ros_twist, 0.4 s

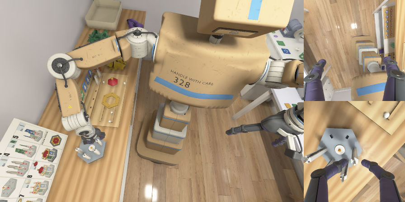R 350 -430 120, -1 1 -100, -65 76 1, 31, tips 0 -24 146, 0 23 147. L 294 183 533, 0 0 -100, 0 -100 0, 126, tips 0 75 146, 0 -74 147. Base. Camera 506 -143 972, -50 -4 -86, -23 97 8

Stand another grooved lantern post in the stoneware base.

right_twist: {linear: {x: -0.107, y: -0.051, z: 0.095}, angular: {x: 0.00, y: 0.00, z: 0.00}}
right_gripper: {position: 0.032}
right_thumb: {thumb_x: 0.000, thumb_y: 0.000, thumb_z: 0.000}
right_index: {index_x: 0.000, index_y: 0.000, index_z: 0.000}
left_twist: {linear: {x: 0.000, y: 0.000, z: 0.000}, angular: {x: 0.00, y: 0.00, z: 0.00}}
left_gripper: {position: 0.126}
left_thumb: {thumb_x: 0.000, thumb_y: 0.000, thumb_z: 0.000}
left_index: {index_x: 0.000, index_y: 0.000, index_z: 0.000}
cmd_vel: {linear: {x: 0.000, y: 0.000}, angular: {z: 0.000}}
